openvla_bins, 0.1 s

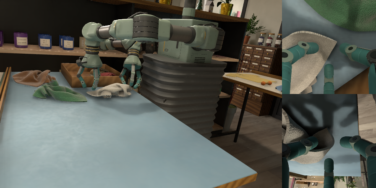R -53 -47 1095, -8 97 -23, 94 -1 -33, 42, tips 0 -29 147, 25 15 147, -25 14 147. L -235 -40 1021, -10 95 28, -99 -6 -14, 40, tips 0 28 147, 25 -14 147, -24 -14 147. Base. Camera 320, 10 -95 -28

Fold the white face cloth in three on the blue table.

128 132 127 129 128 128 75 128 128 128 128 128 128 128 128 128 128 131 129 128 128 128 72 128 128 128 128 128 128 128 128 128 128 128 128
